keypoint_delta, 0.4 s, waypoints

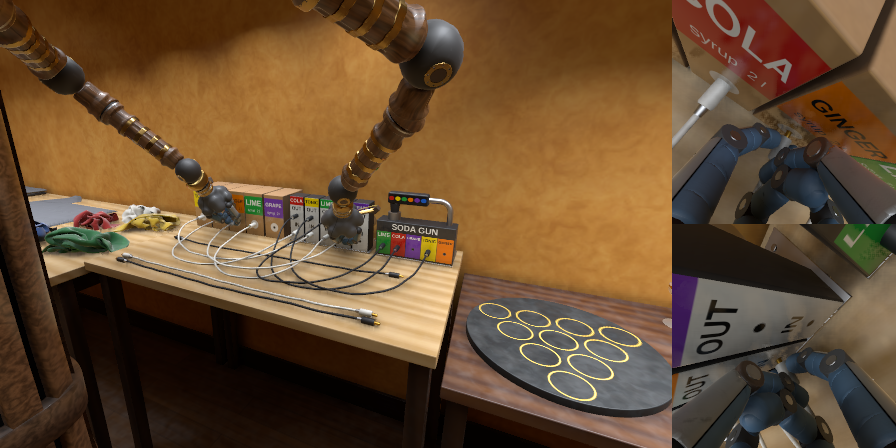R 24 380 1101, 2 73 69, -51 60 -62, 0, tips 0 21 148, 13 4 177, 0 -25 105, -17 4 180. L -406 376 1291, 31 78 55, 39 -63 68, 0, tips 0 -21 148, 14 -4 177, 0 24 106, -15 -3 178. Base. Camera 429, 0 29 96, 100 -1 0

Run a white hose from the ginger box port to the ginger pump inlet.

R502498505501499500501499501t500512482i482497489m500499508r520496488 L502498506501499502501499502t500494493i482505489m500501507r519503488 B500500500
